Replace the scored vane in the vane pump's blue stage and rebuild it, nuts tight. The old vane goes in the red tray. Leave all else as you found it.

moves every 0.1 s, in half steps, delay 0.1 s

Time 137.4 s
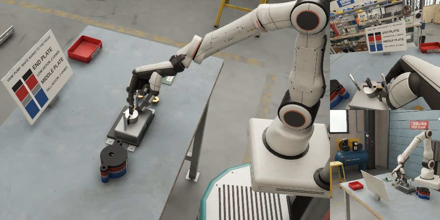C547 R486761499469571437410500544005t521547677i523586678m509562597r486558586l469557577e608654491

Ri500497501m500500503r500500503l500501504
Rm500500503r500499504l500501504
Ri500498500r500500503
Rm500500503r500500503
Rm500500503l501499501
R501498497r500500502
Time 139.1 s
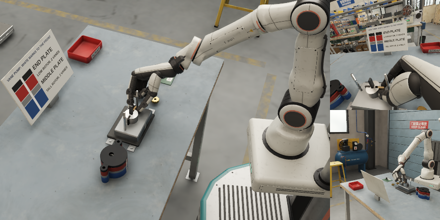C547 R485761497469571437410500544000t521553677i523580678m509562605r486557594l470556584e608653491

Rt500502499i500497499
Rt501506497i501494497m500500498r500500498l500500498
Rt501510496i502491496m500499495r500500496l501500496
Rr500500496
Rm500500495r500500496l501501496
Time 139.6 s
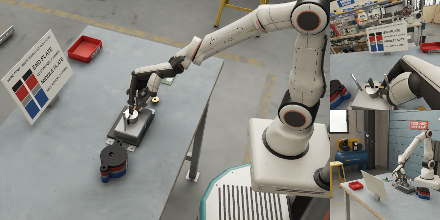C547 R485761497469571437410500544000t521555676i523578678m509562603r486557592l470556582e608653491

Rm500500495r500500496l501501496
Rr500500496
Rm500500496r500501496l500501497
Rm500500496r499501496l500501497
R503490501
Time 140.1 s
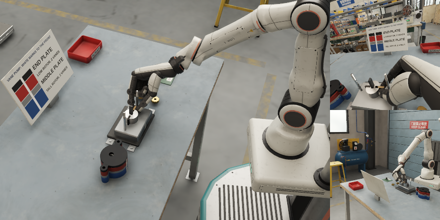C547 R485761497469571437410500544000t521555676i524578678m509561596r487557585l470557577e608653491

R504478505m500501496r499501497l500501497
R502458506
R502442504
R503430501m500502498r500502499l500501499
R503426501
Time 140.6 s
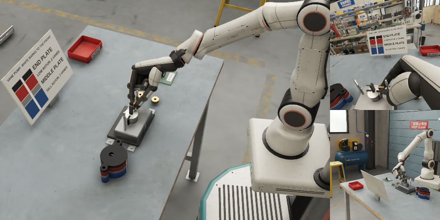C547 R485753498468571437411500545000t521555676i524578678m509563590r486558581l469559573e613653489

R501430502
R497438508r499502499
R485454526504500500500
R469478550509502501500
R456494571513504499500
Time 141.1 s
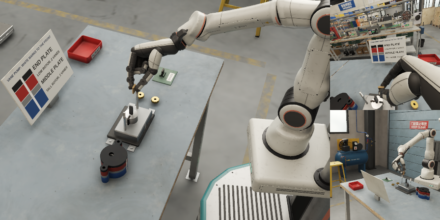C547 R484736501468572438411499545000t521555676i524578678m509564589r485561580l469560572e620652485

R450498582515504500500
R446498588516504502500
R445500591518506501500
R447500590518506501500
R447498590518506501500
